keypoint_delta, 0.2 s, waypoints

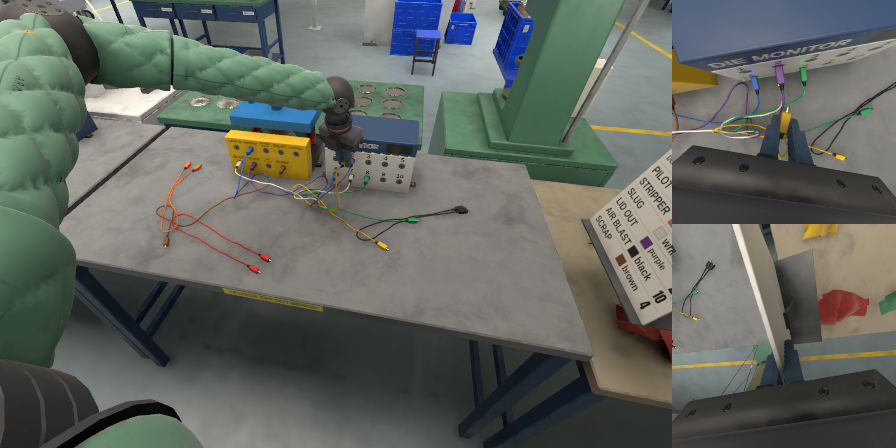R 684 291 429, -20 98 4, 96 20 -20, 4. L 22 514 769, 12 97 18, 82 0 -57, 12. Base. Head 19 45. Camera 671, 0 71 71, 100 1 0

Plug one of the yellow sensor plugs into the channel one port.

R501498500503500499494498501 L479524531483498520493499498 B500500500
